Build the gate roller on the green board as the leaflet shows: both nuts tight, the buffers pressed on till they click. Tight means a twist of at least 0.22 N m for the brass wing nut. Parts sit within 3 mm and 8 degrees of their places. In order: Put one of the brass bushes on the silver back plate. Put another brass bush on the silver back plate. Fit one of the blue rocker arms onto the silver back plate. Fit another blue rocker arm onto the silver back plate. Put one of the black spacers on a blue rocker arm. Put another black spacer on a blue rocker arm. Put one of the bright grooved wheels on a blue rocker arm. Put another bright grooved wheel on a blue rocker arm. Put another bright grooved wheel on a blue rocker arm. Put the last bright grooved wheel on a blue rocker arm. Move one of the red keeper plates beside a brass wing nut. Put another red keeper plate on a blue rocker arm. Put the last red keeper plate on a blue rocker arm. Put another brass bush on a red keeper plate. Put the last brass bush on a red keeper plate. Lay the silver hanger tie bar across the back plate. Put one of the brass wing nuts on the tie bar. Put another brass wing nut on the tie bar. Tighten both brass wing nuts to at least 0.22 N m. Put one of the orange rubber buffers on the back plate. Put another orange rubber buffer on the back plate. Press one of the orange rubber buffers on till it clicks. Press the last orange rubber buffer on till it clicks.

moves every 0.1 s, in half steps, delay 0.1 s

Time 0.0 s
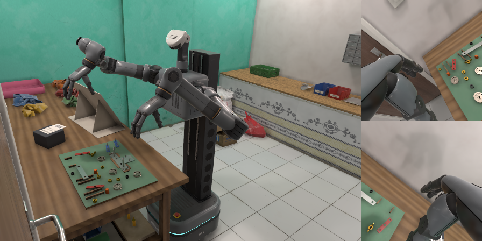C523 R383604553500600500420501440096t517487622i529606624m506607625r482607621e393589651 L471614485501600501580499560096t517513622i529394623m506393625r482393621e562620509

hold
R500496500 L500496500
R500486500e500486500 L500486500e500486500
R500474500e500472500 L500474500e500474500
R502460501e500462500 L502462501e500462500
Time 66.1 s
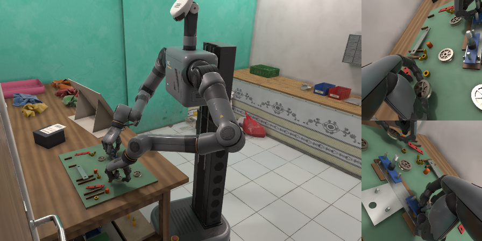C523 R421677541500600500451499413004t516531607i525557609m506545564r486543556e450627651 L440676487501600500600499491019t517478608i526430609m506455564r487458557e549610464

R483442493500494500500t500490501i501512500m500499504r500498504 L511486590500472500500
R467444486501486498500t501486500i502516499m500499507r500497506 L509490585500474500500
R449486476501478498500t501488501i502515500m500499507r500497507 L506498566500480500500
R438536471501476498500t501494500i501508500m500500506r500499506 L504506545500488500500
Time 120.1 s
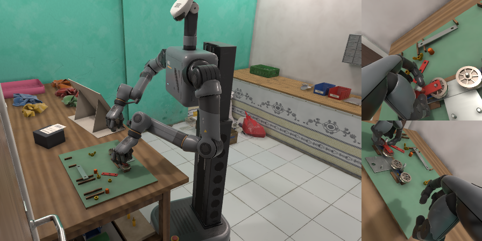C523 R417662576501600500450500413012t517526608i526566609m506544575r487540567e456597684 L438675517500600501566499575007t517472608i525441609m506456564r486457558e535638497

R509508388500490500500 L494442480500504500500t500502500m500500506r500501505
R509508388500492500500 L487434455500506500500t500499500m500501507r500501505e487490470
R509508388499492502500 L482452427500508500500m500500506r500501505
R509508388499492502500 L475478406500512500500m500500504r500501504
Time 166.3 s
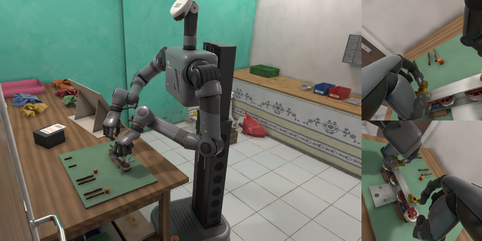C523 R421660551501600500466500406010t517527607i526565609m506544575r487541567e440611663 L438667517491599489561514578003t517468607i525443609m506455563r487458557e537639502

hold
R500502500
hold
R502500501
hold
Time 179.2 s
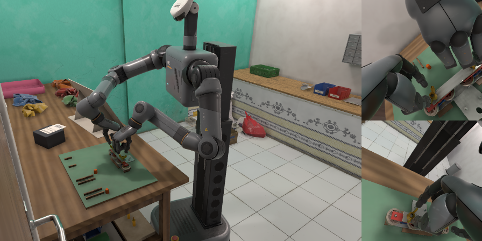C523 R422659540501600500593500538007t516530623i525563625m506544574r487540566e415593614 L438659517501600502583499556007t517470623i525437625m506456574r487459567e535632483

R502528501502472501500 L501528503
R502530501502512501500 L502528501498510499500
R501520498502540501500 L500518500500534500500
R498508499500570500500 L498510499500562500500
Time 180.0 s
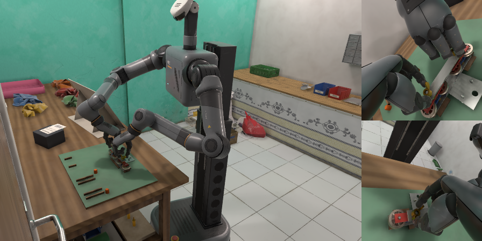C523 R422665540500600501599500484007t516530623i525563625m506544574r487540566e416596621 L438665517502600500599498511008t518471624i525437625m506456574r487459567e538625475

R497500503498594499500t502500501 L494498498502588501500
R498500504498590499500t502500501e519500582 L494496499502586501500
R500500504498588499500i500499500 L496496500502584501500
R501500503499588502500t502500500 L496498500502586501500t498498500
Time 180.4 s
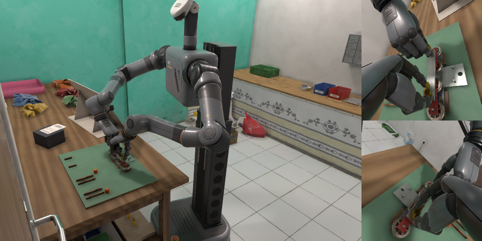C523 R421665541501600501566501425008t516529624i525564625m506544574r487540566e419598639 L437665517501600499586499449008t518471624i525437625m506456574r487459567e533608459

R501500503499588502500 L495498502502588501500
R502500501497588501500 L495498502500592500500e422460488
R502500501497590501500e558564536 L496498505501596498500
R501500503497592501500 L497498507501600498500t498499499
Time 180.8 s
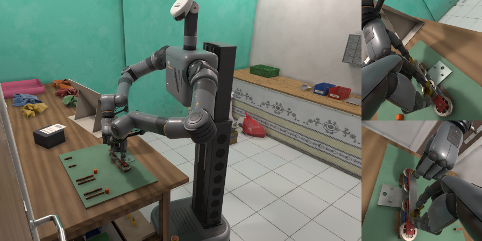C523 R421665541501600501507501400008t517529624i525563625m506544574r487540566e425601651 L437665517500600499538499407007t517471624i525437625m506456574r487459567e519594452

R501502503499594502500 L499498508503604499500
R502502501499598502500t501501500 L501498507501608498500
R502500501499600502500 L502498505501612498500
R501500503499600502500t501502500 L502498505501614498500
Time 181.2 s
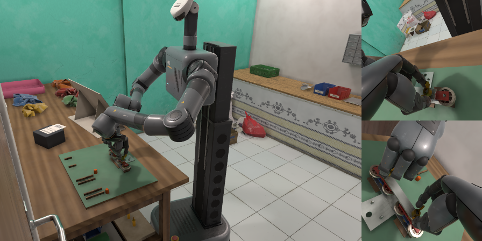C523 R421665541502600500441501420008t517528624i525563625m506544574r487540566e440619652 L437665518500600500463500407008t516471623i525437625m506456574r487459567e502595456

R504500502501596503500 L504498506501608498500
R504496502501548503500t501502499 L503494503498554499500t500498500
R503492499501488503500t501502499e486490507 L499490502498490499500
R499486497502440501500e458458543 L497486501498436499500e541492472
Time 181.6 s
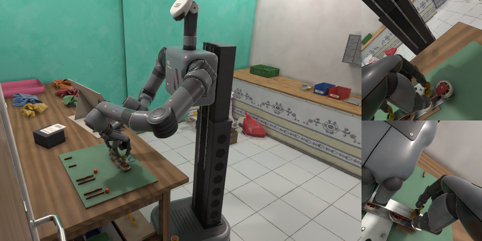C523 R421664542501600499410501456007t517530624i525563625m506544574r487540566e452631642 L437665519500600500421500439007t516470623i525437625m506456574r487459567e487596463

R497482497502414501500e443438556 L498484499500402500500e571488457
R499480497500402500500 L500482496500388500500t501500500
R501482498500396500500t499499500 L501482494502386501500t501501500
R499484497500394500500 L498486495502388501500
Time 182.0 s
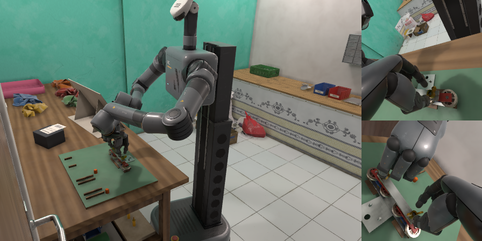C523 R421661541500600501454501411006t518531623i525563625m506544574r487540566e440619652 L436661518501600499480499402006t516469623i525437625m506456574r487459567e501594456

R499486497499396497500 L500490496502388501500t500501500
R499492497499400497500 L502494496502394501500e590504489
R499494497501400498500e446442455 L504494500501398503500e587534505
R502496496501400498500 L504496500499400502500
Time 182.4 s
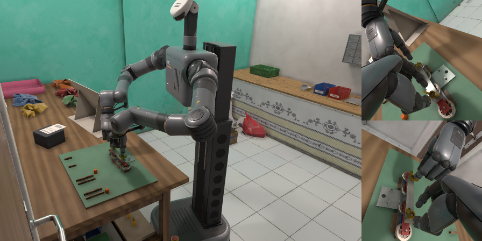C523 R421659541499600501528501404007t517530623i525563625m506544574r487540566e425600652 L436660517502600500557499418007t517470623i525437625m506456574r487459567e520592451

R505496493499396497500 L504498500499400502500
R506498496499392497500 L503500499499398502500e556598557
R505498498501388498500 L503500499498396504500
R505498498503384499500 L503500499498394504500
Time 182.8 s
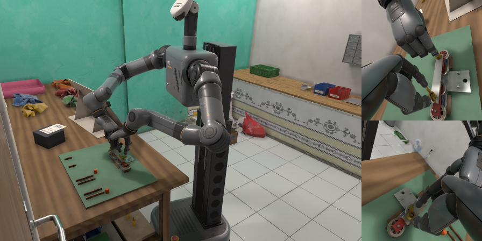C523 R421659541500600500587500450007t517530623i525563625m506544574r487540566e418595637 L437659517502600501597498477007t517470623i525437625m506456574r487459567e533607458

R507498499503384499500 L503500499497394501500e490596589
R506500501503384499500 L504502500498396499500
R504500500503384499500e500480404 L504502502498398499500
R504500500503412499500e499472432 L503500503498424499500
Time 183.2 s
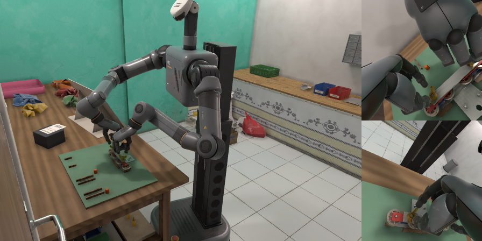C523 R422659540500600500595500532007t517530623i525563625m506544574r487540566e415593616 L438660517501600502586498551007t517470623i525437625m506456574r487459567e533627477

R502500501502460501500 L502498505496464500500
R502500501502490501500
L499500502498500499500
L500500500
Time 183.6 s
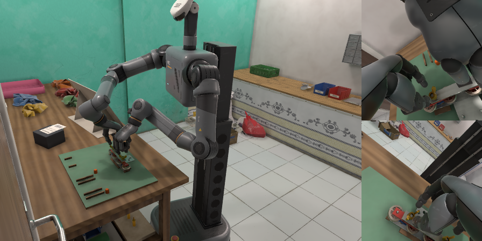C523 R422659541500600501582499558007t517530623i525563625m506544574r487540566e415590607 L438659517501600500570500571007t517470623i525437625m506456574r487459567e528634487

hold
R500510500 L500510500
R500524500 L500526500
R500530500500512500500 L500530500500512500500
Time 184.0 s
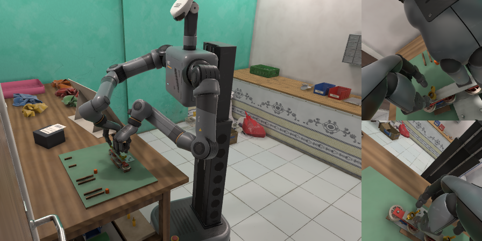C523 R422661541500600501582499558007t517530623i525563625m506544574r487540566e415590606 L438661517501600500570499571007t517470623i525437625m506456574r487459567e528634487

R499522497500532500500 L500522500500530500500
R498512499500562500500 L498512499500554500500e526462439
R498504499497590501500 L499504497500578500500e528438416
R497502501497602501500 L497500497502592501500
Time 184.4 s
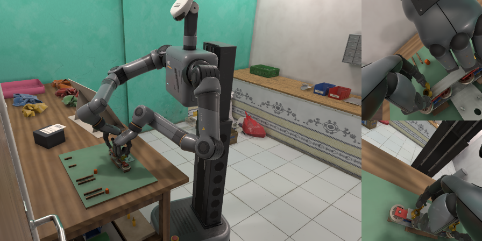C523 R422665540500600501596500528007t516529623i525563625m506544574r487540566e416594610 L438665517501600500588499548008t517471624i525437625m506456574r487459567e532630481

R497500501498602499500 L496498498502592501500
R497500501499598497500t501500501e508504593 L496498498502590501500
R497500503498596499500i500501500 L494498498502588501500
R498500504500592500500 L494496499502586501500
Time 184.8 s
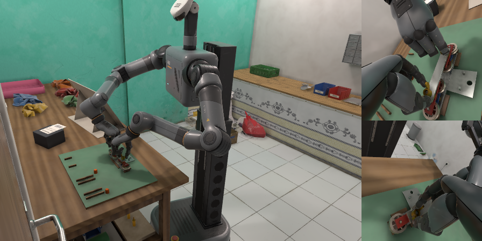C523 R422665540500600501590500456008t516529624i525563625m506544574r487540566e416596629 L438665517501600500598499483008t517471624i525437625m506456574r487459567e535614463

R499500502498588499500 L496496500502584501500
R499500502498588499500t502501500 L496498500500586500500
R501500503499588502500i500499500 L494500499501588498500t498498500
R501500503499590502500 L496498500501592498500
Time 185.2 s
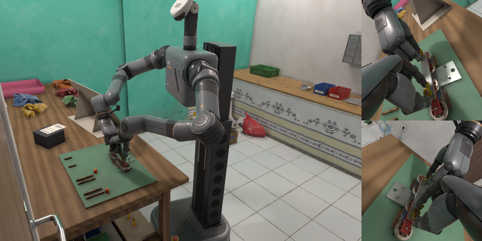C523 R421665541501600502543501410008t516529624i525564625m506544574r487540566e420596645 L437665517501600499569499428008t518471624i525437625m506456574r487459567e526596452

R502500501497590501500 L497496503503594499500
R502500501497592501500 L497496507503600499500
R502500501497594501500t501501499 L499498508503604499500
R502500501499596502500 L501498507501606498500
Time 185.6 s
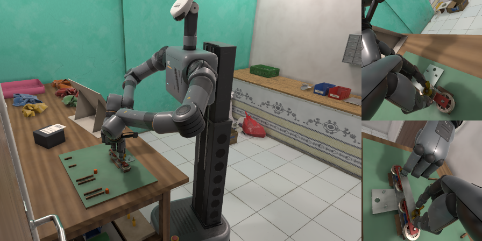C523 R421665541501600501478501402008t517529624i525563625m506544574r487540566e430606653 L436666518500600500507500400008t517471624i525437625m506456574r487459567e509589451

R501500503499598502500 L503498508500608500500
R501500503499600502500 L504498506500612500500
R504500502501602503500t502502500 L504498506499614497500t499498499
R502496501501566503500 L503496503499574497500t500498499
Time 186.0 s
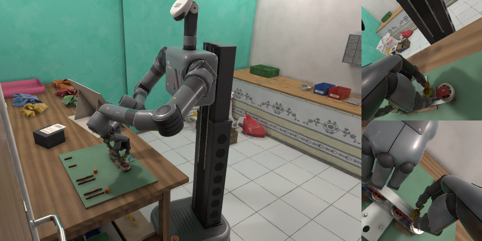C523 R421665542502600499419501442008t517529623i525563625m506544574r487540566e444624648 L437666519500600501433500426008t516471624i525437625m506456574r487459567e492592459

R502494501501506503500 L499492502499510497500
R501488498501452503500 L500488500500450500500t500498499e530490476
R499484497502418501500 L498482499500410500500e562484457
R499480497502402501500t500501500 L500482496500390500500e584482452
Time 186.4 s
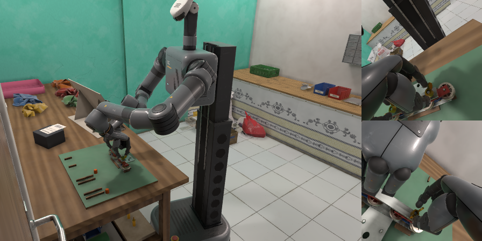C523 R421663542501600500422501438007t518530624i525563625m506544574r487540566e446627646 L437664519500600500437500423006t516469623i525437625m506456574r487459567e489592461

R500480496500398500500t499500500 L498482495500386500500t500501501e594480454
R500484496498398499500t499499500 L498486495500386500500e594474460
R499486497499398497500t499499500 L500488496500390500500
R498490499499400497500 L502492496502396501500e585488480
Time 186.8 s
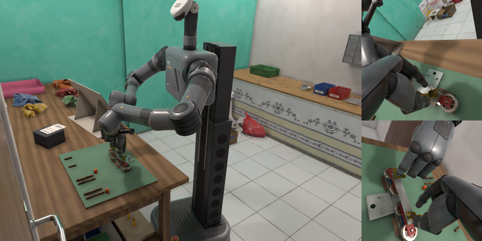C523 R421660541500600501485501401007t517530624i525563625m506544574r487540566e432609654 L436661517501600499515499401007t516470624i525437625m506456574r487459567e507587452

R499494497501404498500e444434463 L503496497501402503500t501500500e585522495
R500496496501406498500 L504496500501404503500
R504496495499402497500 L504498500501404503500
R504496495499398497500 L503498499501402503500
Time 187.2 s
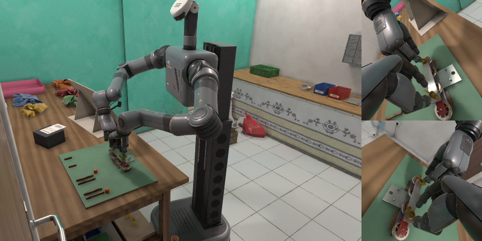C523 R421659541500600501553501415007t517530624i525563625m506544574r487540566e420595647 L437659517502600500576498435007t517470624i525437625m506456574r487459567e523590450

R505498498501394498500 L503500499499398502500
R505498498501388498500 L503500499498396504500
R505498498501384498500 L503500499497396503500
R505498498503384499500 L504500502497394501500
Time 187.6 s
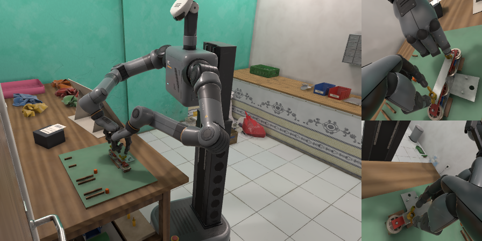C523 R421659540500600500597500477007t517530624i525563625m506544574r487540566e416594629 L438660517501600501600499504007t517470624i525437625m506456574r487459567e533609459

R506500501502384501500e497482401 L504500502498396499500
R506504502502392501500 L504504502498404499500
R501516503502430501500 L503516503497440501500
R502528501502476501500 L503530503
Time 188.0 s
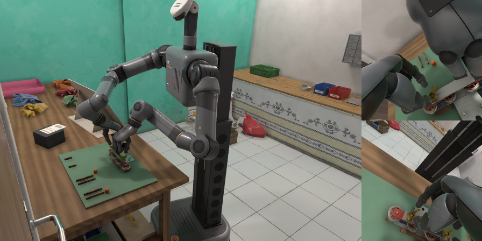C523 R422660540500600500585500553007t517530624i525563625m506544574r487540566e415591609 L438660517501600502574498568007t517470624i525437625m506456574r487459567e527628478

R500528500502516501500 L502528501498514499500
R501520498502542501500 L499518497498538499500
R498508499500572500500 L496508498500564500500e522448433
R497502501498596499500e495510576 L496502498500584500500e524426415
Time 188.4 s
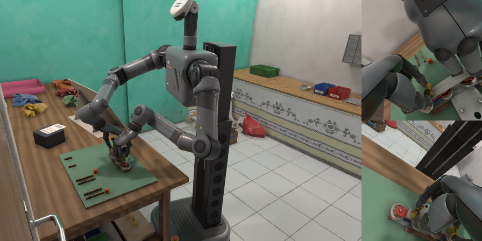C523 R422665540500600501593500538007t517529624i525563625m506544574r487540566e416594608 L438665517501600500583499555008t518471624i525437625m506456574r487459567e529628478

R497500501498602499500 L497498497500592500500
R497500503500600500500 L496498498502592501500t499499499
R497498503500598500500 L496498498502590501500t498499499
R498500504498594499500 L496496498502588501500
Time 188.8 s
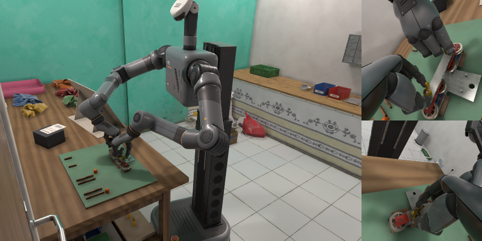C523 R422665540500600501594501465007t516529623i525563625m506544574r487540566e416596626 L438666517501600500600499492008t518471624i525437625m506456574r487459567e533612461

R498500504498590499500e519498582 L496496500502586501500
R498500504498588499500t502500500 L493496501502586501500t498499500
R501500503499586502500 L493498501502584501500
R501500503499584502500 L496498500500584500500t498498500
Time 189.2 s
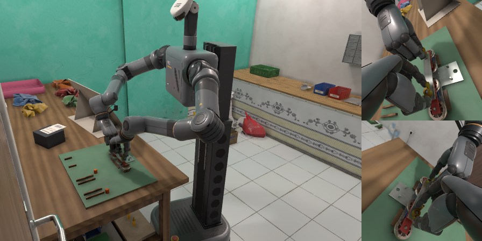C523 R421665541501600502552501414008t516529623i525563625m506544574r487540566e420596643 L437666517501600500576499435008t517472624i525437625m506456574r487459567e525594451

R502500501497582501500 L496498500500586500500
R502500501497584501500t502501500 L496498505501588498500
R502500501497588501500 L497496507501594498500
R502500501499592502500 L499496506501600498500
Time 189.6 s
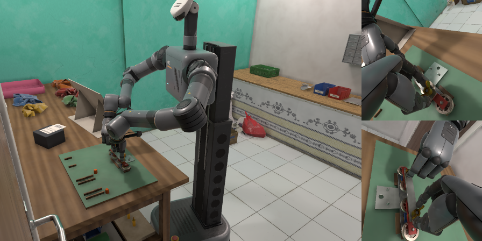C523 R421665541501600501492501400008t517529624i525563625m506544574r487540566e427603653 L436666517500600499523499403008t516471624i525437625m506456574r487459567e510583450

R502500501499596502500 L501498507501606498500
R501500503499598502500 L503500508501610498500
R501500503499600502500 L504498506501614498500t500498500
R504500502501600503500t501502500 L504498506501614498500t500498499e417506551
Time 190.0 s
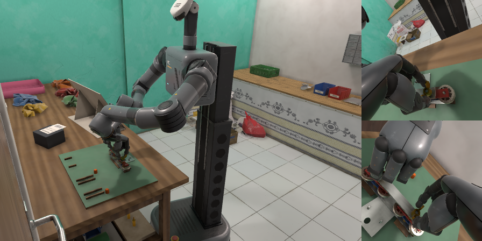C523 R421665542502600500429501429008t517529624i525563625m506544574r487540566e442621651 L437666518500600500448500414008t516471624i525436625m506456574r487459567e494587456

R502496501501560503500 L503496503499568497500t501498499
R501492498501502503500 L501492503498504499500
R499488497501448503500 L500488500498444499500
R501484498502416501500 L499484497500406500500t500498500
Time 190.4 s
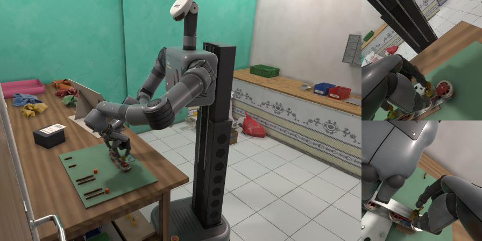C523 R421664542501600500414501449007t517530624i525563625m506544574r487540566e449629643 L437665519500600500426500433007t517470623i525437625m506456574r487459567e484588462

R499480497500402500500t500501500e437420555 L498482495500390500500t500499500e582478451
R499480497500398500500t499499500 L500482496500386500500t500501501e588466453
R499484497500400500500 L499484497502392501500
R499488497499404497500 L500490496502398501500
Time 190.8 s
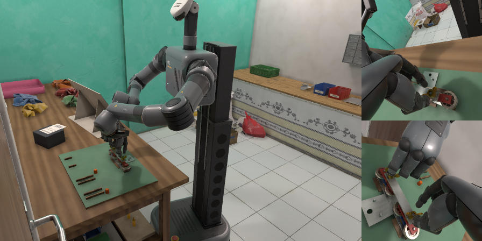C523 R421661541500600501468501405007t517530624i525563625m506544574r487540566e436614653 L436661518501600499496499400006t516470624i525437625m506456574r487459567e500583452

R499490497499408497500 L502492496502402501500
R499494497501410498500 L504496500502406501500e580524491
R501496498501410498500 L506496502501410503500e585564504
R503496497499406497500e465480439 L504498500501408503500
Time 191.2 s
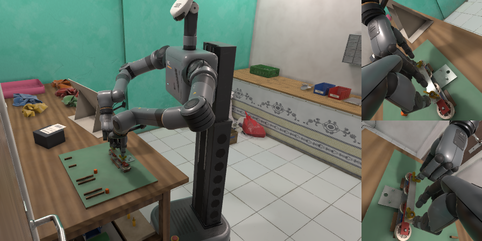C523 R421660541500600501534501406007t517529624i525563625m506544574r487540566e423597650 L437660517502600500562498421007t516470624i525437625m506456574r487459567e517582448

R504496495499400497500 L503498499499404502500
R504498495501394498500 L503500499499400502500
R503498497501388498500 L501500498498396504500
R505498498501386498500 L501500498498394504500
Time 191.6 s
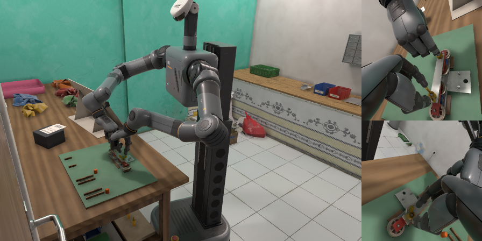C523 R421659540500600500593500463007t517529624i525563625m506544574r487540566e416594630 L438660517502600501599498490007t517470624i525437625m506456574r487459567e531605456

R507498499501384498500 L503500499497394501500
R506500501502384501500e496482398 L504500502497396501500
R506502502502386501500 L503502503497400501500
R503500503502420501500 L503500503498430499500
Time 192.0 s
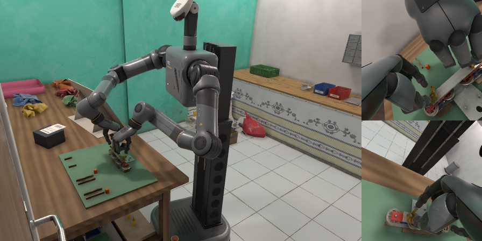C523 R422659540500600500594500535007t517529624i525563625m506544574r487540566e415593614 L438660517501600501584499554007t517470624i525437625m506456574r487459567e528621469

R502498501502466501500 L503500503
R500498500502492501500 L502500501496494498500
R500500500
hold
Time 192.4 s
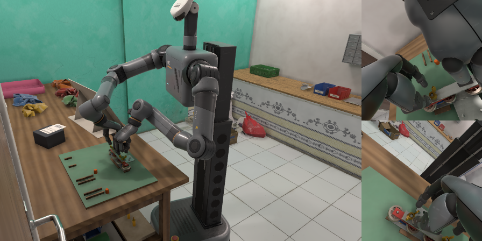C523 R422659541501600500582499558007t517529624i525563625m506544574r487540566e416591607 L438660517501600500570499571007t517470624i525437625m506456574r487459567e524629478

hold
R500512500 L499512502
R500528500 L499528502500502500500
R501530498500516500500 L500530500500516500500
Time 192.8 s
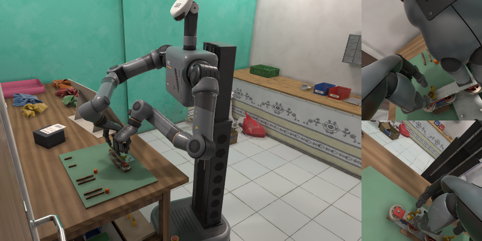C523 R422661541500600501582499557007t517529624i525563625m506544574r487540566e416592607 L438662517501600500571499571007t517470624i525437625m506456574r487459567e524629478

R501522498500538500500 L499520497500534500500
R498510499500568500500e497510547 L499510497502558501500e526450441
R497504501499592502500e495510572 L498504499502582501500e530424421
R496500500500602500500 L496500498502592501500t500499499
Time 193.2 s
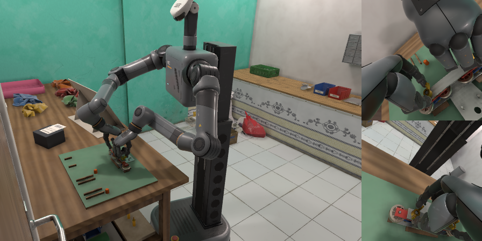C523 R422665540500600501597500524008t516529624i525563625m506544574r487540566e416595611 L438666517501600500589499545008t517471624i525437625m506456574r487459567e528624471

R496500500498602499500 L496498498502592501500t499499499
R497500503498598499500 L496498498502590501500
R498498504498596499500e515500591 L496496498502588501500e480406446
R498498504498592499500 L494496498502586501500
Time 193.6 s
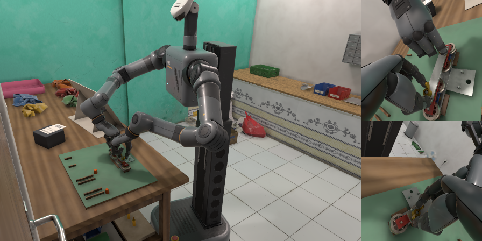C523 R422665540500600501588500453008t516529624i525563625m506544574r487540566e417598629 L438666517501600500598499479008t518471624i525437625m506456574r487459567e531606457

R498500504498588499500t502501500 L494496499502584501500
R501500503499586502500 L496498500502582501500
R501500503499582502500 L496498500500582500500t498498500
R501500503497580501500 L496498500500584500500
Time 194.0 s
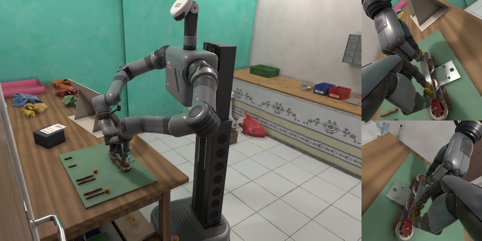C523 R421665541500600502541501409007t516529624i525563625m506544574r487540566e421597645 L437666517501600500568499427008t517471623i525437625m506456574r487459567e521588449

R502500501498580499500 L496498505500582500500
R502500501498582499500 L497498507501586498500
R502500501499588502500t502501500 L499498506501596498500
R502500501499592502500 L501498507501604498500
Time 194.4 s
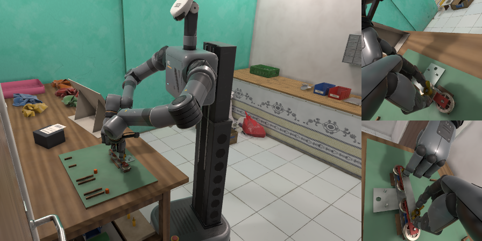C523 R421665541502600501483501402007t516529624i525563625m506544574r487540566e430606653 L436666517500600499512499401008t517471624i525437625m506456574r487459567e506580450

R501500503499596502500 L501498507501608498500t499499499
R501500503499600502500 L503498508501612498500
R504500502501602503500t502501499 L504498506501614498500e414510552
R504498502501580503500 L503496503499590497500
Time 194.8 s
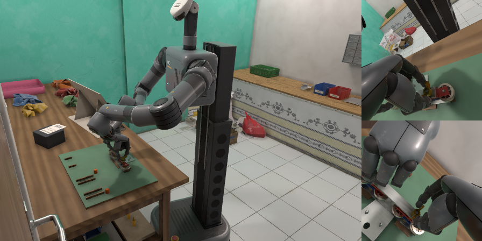C523 R421665542502600500422501437008t517529624i525563625m506544574r487540566e444624649 L437666518499600501438500422008t516471623i525437625m506456574r487459567e490585457

R503494499501526503500 L501494503499530497500t500498500
R499490497501470503500t501501500 L500490500498466499500t500498500
R499484497501428503500 L501484498500420500500
R499482497500406500500 L499482497500396500500e575480452
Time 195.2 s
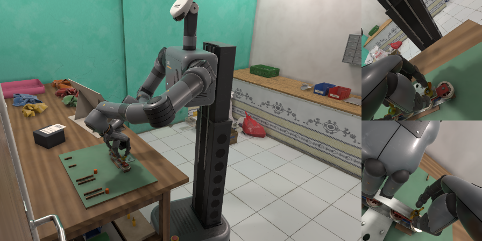C523 R421664542501600500418501442007t518530623i525563625m506544574r487540566e449629644 L437664519500600500432500426007t516470623i525437625m506456574r487459567e485585461

R499480497500398500500t499500500 L498482495500386500500t501501500e584468452
R499482497500400500500 L498484495502388501500e586466459
R499486497499406497500 L500488496502396501500
R499488497499410497500 L502492496502404501500
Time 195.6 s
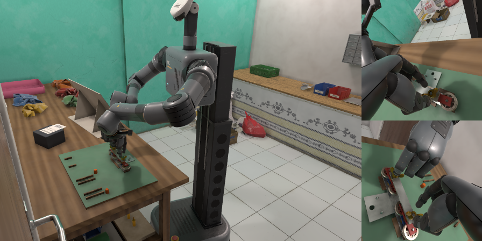C523 R421661541500600501478501402007t517530623i525563625m506544574r487540566e435613654 L436661517501600499507499400007t517470623i525437625m506456574r487459567e502580451

R499492497499414497500 L503494499502410501500e570498485
R499496497501416498500 L504496502502414501500e577540494
R501498498501414498500 L504498502501416503500e579568504
R503496497501408498500 L504500500499412502500
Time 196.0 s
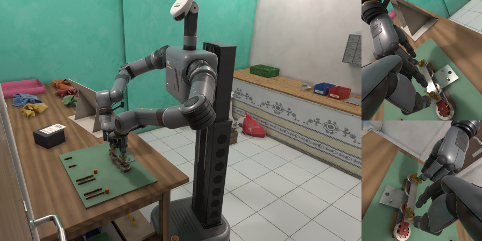C523 R421660541500600501540501408007t517530623i525563625m506544574r487540566e422597649 L437660517502600500567499425007t517470623i525437625m506456574r487459567e517580448

R504496495501404498500 L503500499499408502500
R504498495501396498500 L501500498499402502500
R505498498501390498500 L501500498498398504500
R506498501501386498500 L503500499497394503500
